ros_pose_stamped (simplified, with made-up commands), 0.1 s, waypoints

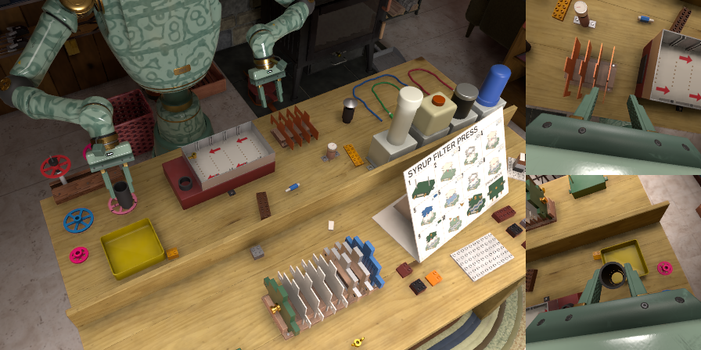R 522 -344 214, 59 -7 -80, -9 -100 2, 39. L 339 221 143, 42 -1 -91, -1 -100 1, 51. Base. Camera 1328 -373 1185, -54 31 -78, 48 87 1
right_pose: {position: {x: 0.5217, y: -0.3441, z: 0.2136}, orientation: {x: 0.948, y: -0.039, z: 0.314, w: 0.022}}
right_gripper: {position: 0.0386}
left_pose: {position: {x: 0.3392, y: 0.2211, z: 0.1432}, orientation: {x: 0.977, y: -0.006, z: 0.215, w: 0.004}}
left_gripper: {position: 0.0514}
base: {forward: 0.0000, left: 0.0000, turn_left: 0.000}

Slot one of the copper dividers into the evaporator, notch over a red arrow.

right_pose: {position: {x: 0.5213, y: -0.3447, z: 0.2138}, orientation: {x: 0.948, y: -0.041, z: 0.314, w: 0.023}}
right_gripper: {position: 0.0288}
left_pose: {position: {x: 0.3470, y: 0.2255, z: 0.1287}, orientation: {x: 0.968, y: -0.005, z: 0.252, w: 0.004}}
left_gripper: {position: 0.0271}
base: {forward: -0.0003, left: 0.0002, turn_left: 0.001}
